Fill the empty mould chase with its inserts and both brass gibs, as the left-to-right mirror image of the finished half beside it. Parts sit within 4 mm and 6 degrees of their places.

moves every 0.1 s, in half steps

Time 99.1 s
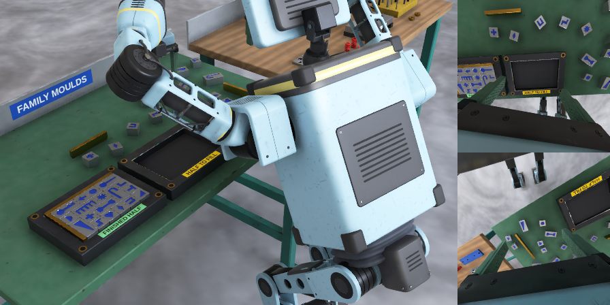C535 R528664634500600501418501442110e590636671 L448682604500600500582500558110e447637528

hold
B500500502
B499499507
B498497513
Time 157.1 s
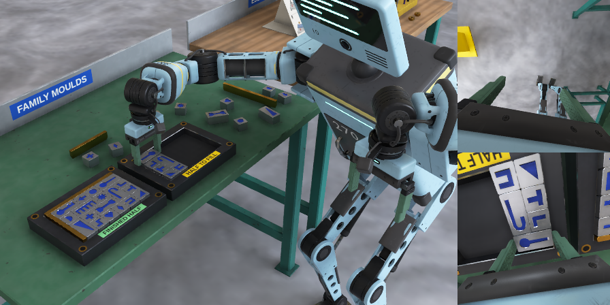C535 R441736586500600499438500421071e480695652 L573682469500600500440500580110e649637471

hold
R501500498499500502510
R501498498499500502507
hold
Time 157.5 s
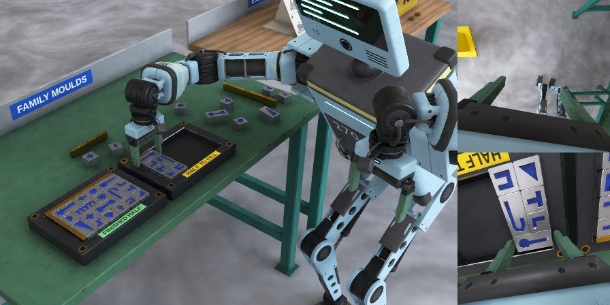C535 R441736586499600499438499421078e480695652 L573682469500600500440500580110e649637471

hold
hold
R499488502
R498474504500504500500
R486472511500520500500
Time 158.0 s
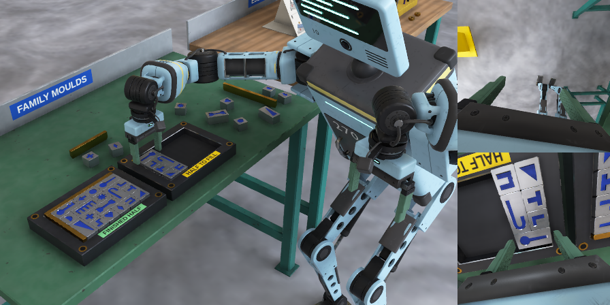C535 R440734586500600499438499421078e480694652 L573682469500600500440500580110e649637471

R473476521500540500469
R464484526500562500500
R462492527500580500500
R461498528500586500500
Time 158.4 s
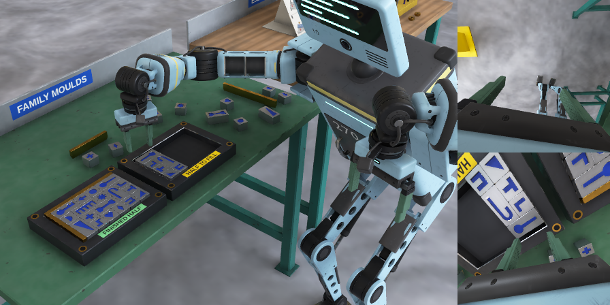C535 R434730591500600499414500449053e479693652 L573682469500600500440500580110e649637471

R461500528500586500500
R461502528499586502500
R461504528499584502500
R461506528500584500500
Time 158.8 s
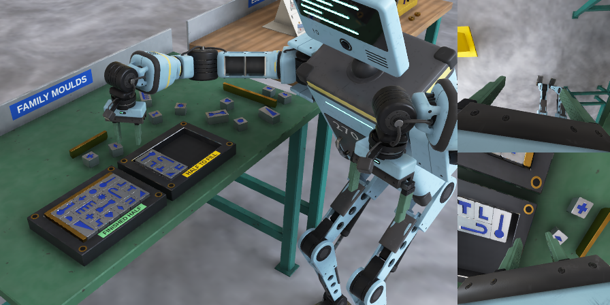C535 R425730598500600499402500521047e479692651 L573682469500600500440500580110e649637471

R462506527500584500500
R461506528500582500500
R461506528499576502500
R467508525501562503500
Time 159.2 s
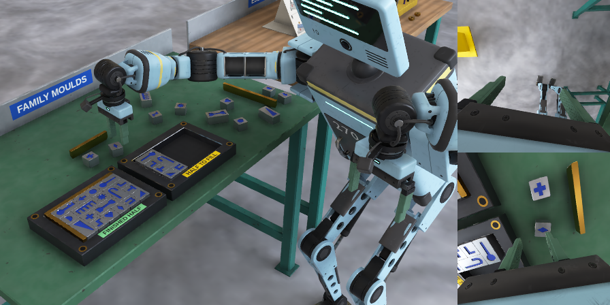C535 R417731603500600499428501569047e479692648 L573682469500600500440500580110e649637471

R474506519502544501500
R484504510500522500500
hold
hold
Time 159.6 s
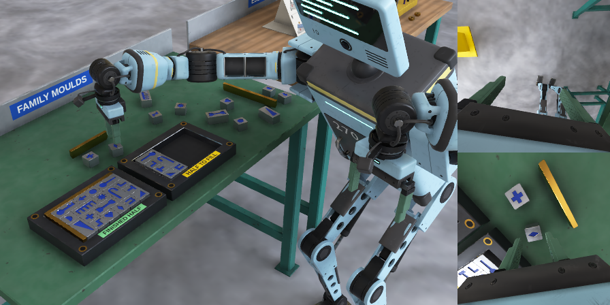C535 R412732607500600499450501586047e479691645 L573682469500600500440500580110e649637471

hold
R501514498
R501528498
R500534500
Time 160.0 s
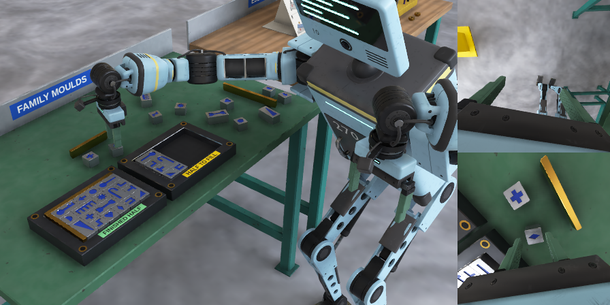C535 R412736606500600499449501586047e479693646 L573682469500600500440500580110e649637471

R499532502
R500522500
R500510500500500500460
R500504500500500500460
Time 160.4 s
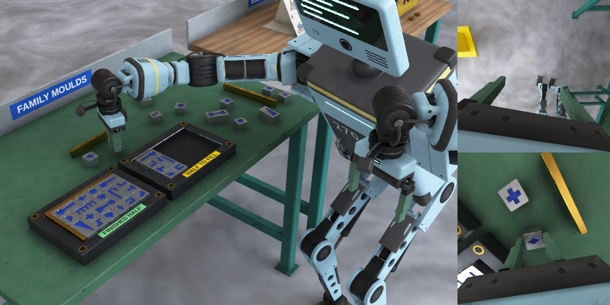C535 R412740606500600499449501586035e479695646 L573682469500600500440500580110e649637471

R500502500500500500462
hold
R500500500
R500486500
R503468499
R509442495500496500500
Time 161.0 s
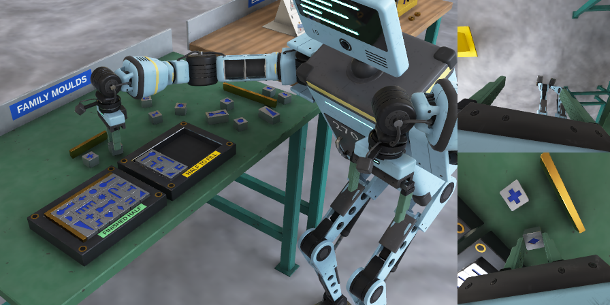C535 R413737606500600499449501586035e479694646 L573682469500600500440500580110e649637471

R520428489500492500500
R550438476500488500500
R582458464500486500500
R598476458500484500500e506502544
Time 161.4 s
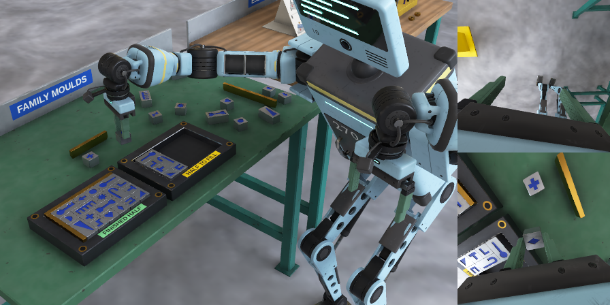C535 R423725602499600499442500582035e479691652 L573682469500600500440500580110e649637471

R600488457501482498500e509498539
R601494456499482497500e506494527
R604500455499484497500e503496517
R604502455499484497500
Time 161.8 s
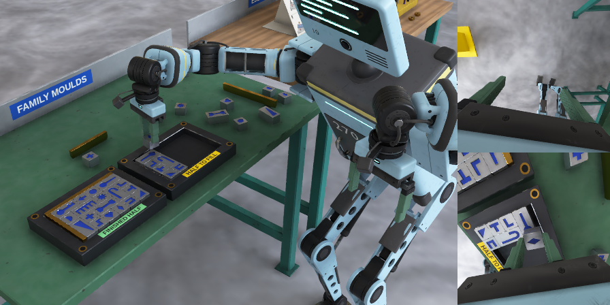C535 R445723592499600499432500573035e481691659 L573682469500600500440500580110e649637471

R601504456501484498500e500500500
R591506460501484498500e499492497
R576506466501486498500e498494490
R555504474498488499500
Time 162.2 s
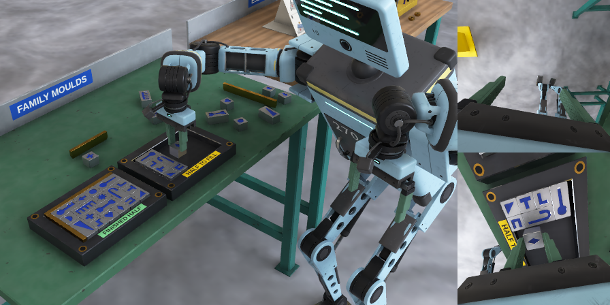C535 R465725584499600500424499565035e481690658 L573682469500600500440500580110e649637471

R536504483498492499500
R517502492
hold
hold
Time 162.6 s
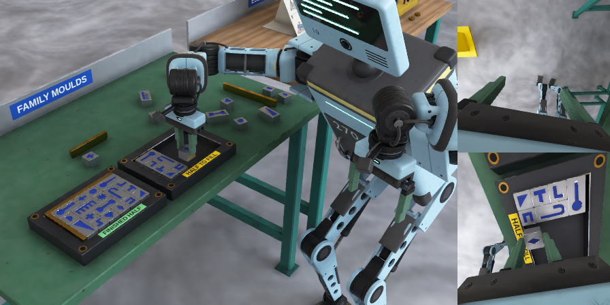C535 R470726582500600499422500562035e480690657 L573682469500600500440500580110e649637471

R500508500500498500500
R502520501
R502532501
R500538500
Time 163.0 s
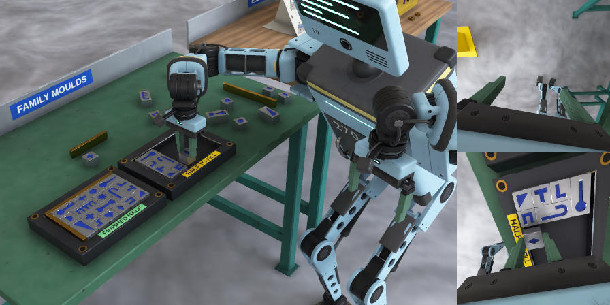C535 R470730582500600499421500562035e481692657 L573682469500600500440500580110e649637471

R499532497
R501522494
R501512492
R503506493
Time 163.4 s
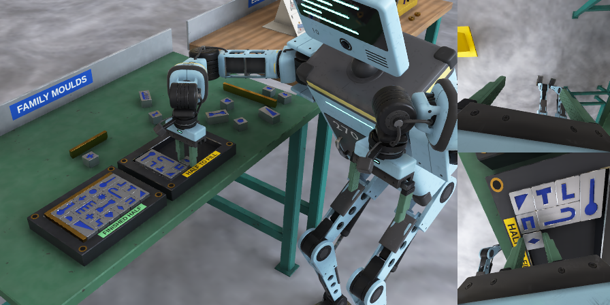C535 R470735581500600499421500562035e481695657 L573682469500600500440500580110e649637471

hold
R501504498500500500510
R501504498500500500508
R501502498
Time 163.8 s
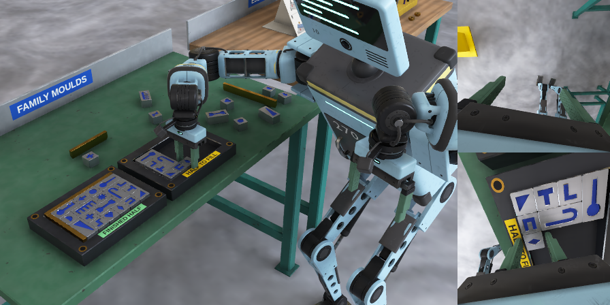C535 R470736580499600500421500562045e481695656 L573682469500600500440500580110e649637471

hold
R500496500
R499486502
R499474506500502500500
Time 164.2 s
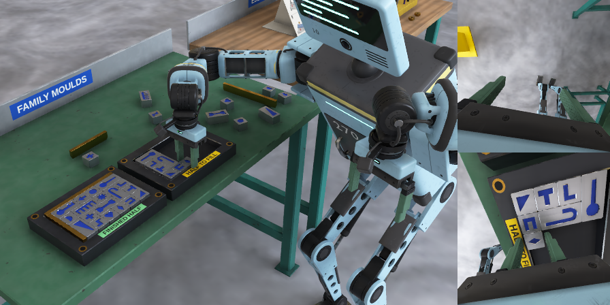C535 R470735580499600499421500562043e480694656 L573682469500600500440500580110e649637471

R502470521500512500500
R504474539500524500505
R507480567500538500500
R512488591501546498500
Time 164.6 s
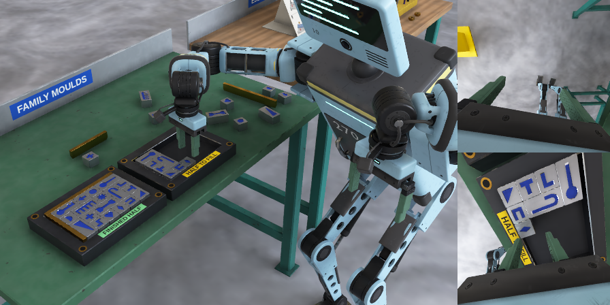C535 R471729589499600499434500575048e483692664 L573682469500600500440500580110e649637471

R515494603501550498500
R518496607500552500500
R522500606500552500500
R525502605500550500500
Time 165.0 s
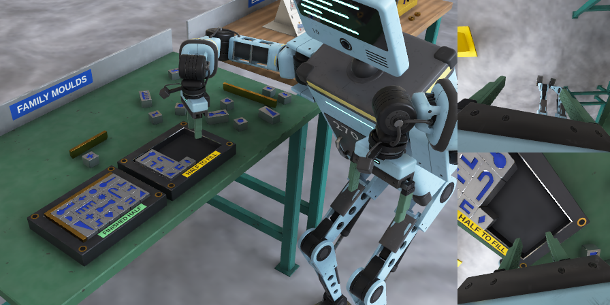C535 R474729609499600499463500593048e494689686 L573682469500600500440500580110e649637471

R527502606500550500500
R529502605501550498500
R532502604501550498500e594478579
R535504603501552498500
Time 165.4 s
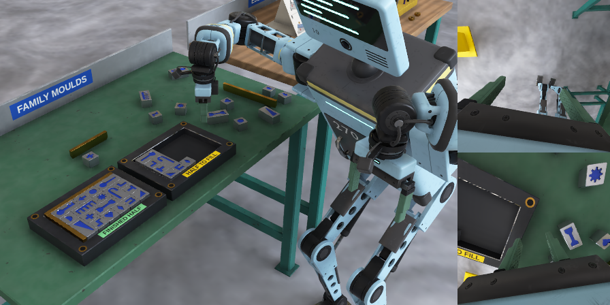C535 R481729636499600500506500600048e513684706 L573682469500600500440500580110e649637471

R536506601500552500500
R537506602500550500500
R540506601500550500500e621484543
R541508599501550498500e616488530
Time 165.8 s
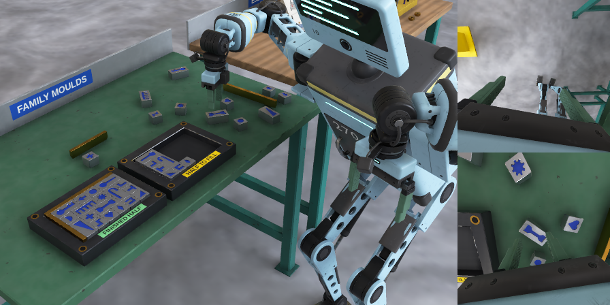C535 R489731655499600499539501592048e540679718 L573682469500600500440500580110e649637471

R537508589501548498500e607490522
R533506574500544500500e590492510
R525506553502536501500e564494505
R516504533503526499500
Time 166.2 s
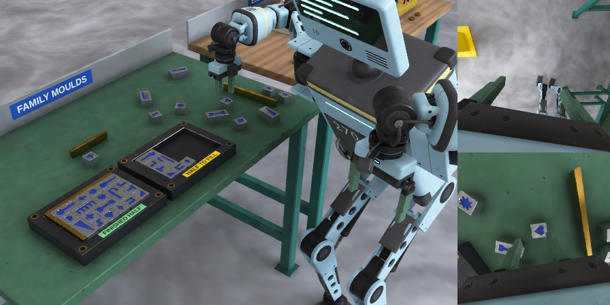C535 R497732673499600499569501572048e560678721 L573682469500600500440500580110e649637471

R508502517
R502500505500504500500
R500500500
hold
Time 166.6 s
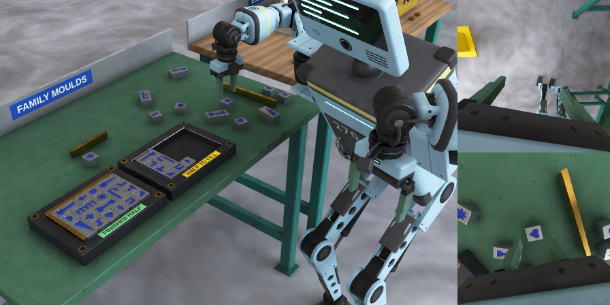C535 R498733676499600500575501566048e562677721 L573682469500600500440500580110e649637471

R500502500
R500514500500498500500
R500528500
R499534502
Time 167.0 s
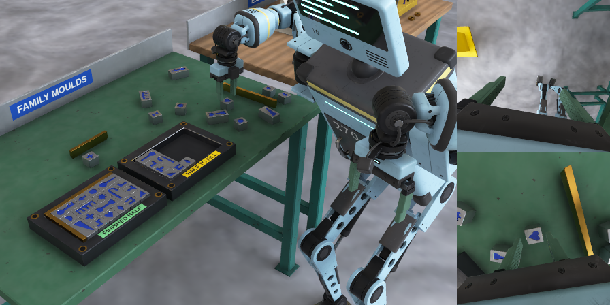C535 R498737676499600500575501566048e562677721 L573682469500600500440500580110e649637471

R499532502
R500522500
R503510499500500500460
R500504500500500500460
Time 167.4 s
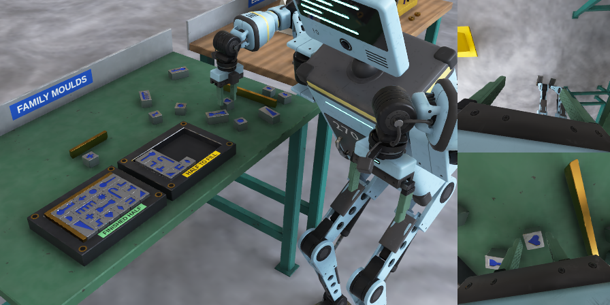C535 R498741676500600500575501566040e561677721 L573682469500600500440500580110e649637471

R500502500500500500460
R500500500500500500465e502508501
R500498500
R500484500
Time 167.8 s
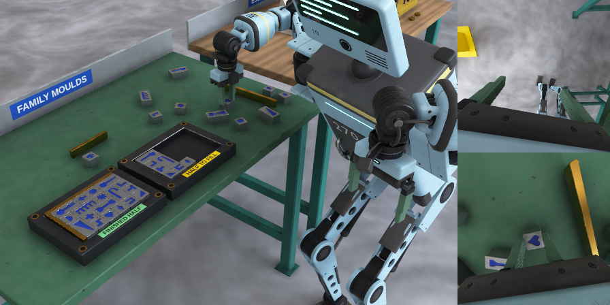C535 R498741676500600500575501566035e562678721 L573682469500600500440500580110e649637471

R498466499500498500500
R497444492500486500500
R492430479500472500500e477498498
R476440445500458500500e435506497
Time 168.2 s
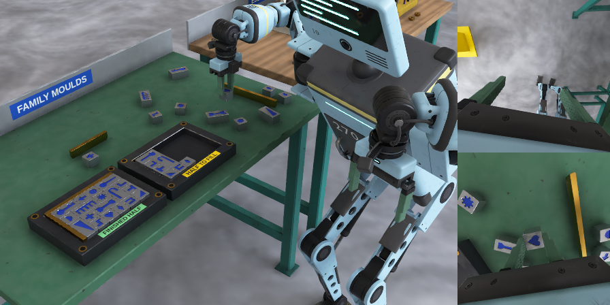C535 R497728673499600500564501577035e560677721 L573682469500600500440500580110e649637471

R460458414498448499500e389510488
R455478396498444499500e372512478
R455490390500442500500e368516467
R462496389500442500500e368520452
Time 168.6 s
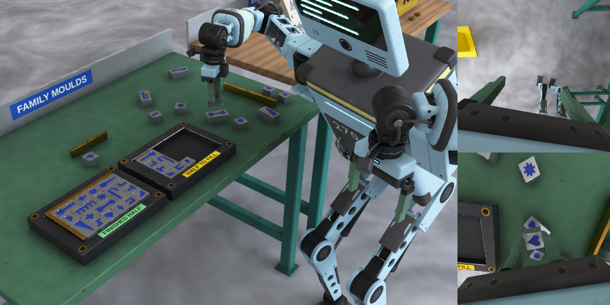C535 R488724653500600500531500595035e533680716 L573682469500600500440500580110e649637471

R465496388500444500500e372524438
R468498387499444502500
R470500386499442502500
R473500385500442500500
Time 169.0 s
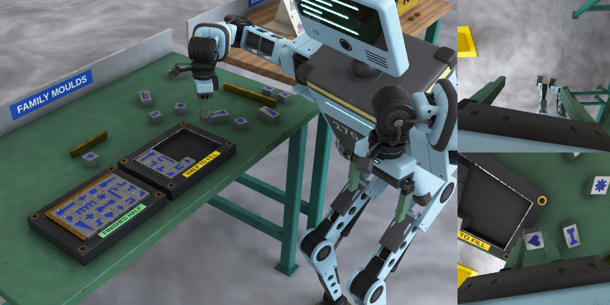C535 R481724628500600500487500599035e506685700 L573682469500600500440500580110e649637471

R477502385500444500500
R482504384499444502500e423520398
R486504389500444500500e436514394
R490504401500446500500e451512408
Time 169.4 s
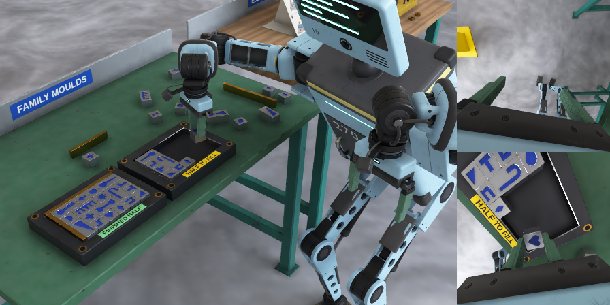C535 R476725600500600500442500581035e488691677 L573682469500600500440500580110e649637471

R493506418500450500500
R498504442499460502500
R499502464497472501500
R498500484498484499500
